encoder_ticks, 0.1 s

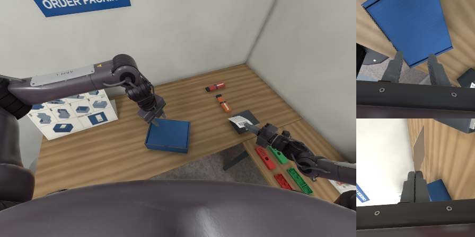R joints 60 84 -124 96 39 25 -12, 452 -355 170, 75 58 -32, -32 -10 -94, 0. L joints 85 41 -92 109 -74 -2 28, 444 83 240, 4 -23 -97, 78 -61 17, 40. Torso joints 758. Base. Head 0 57. Camera 124 -2 756, 54 0 -84, 0 -100 0
2730,3005,634,3139,2490,2336,1909,0,3012,2513,1006,3287,1212,2020,2369,40,758,0,0,2048,2049,2701

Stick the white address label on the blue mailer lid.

2703,2977,632,3224,2520,2226,1855,0,3033,2470,971,3231,1220,2026,2263,40,759,0,0,2048,2048,2701
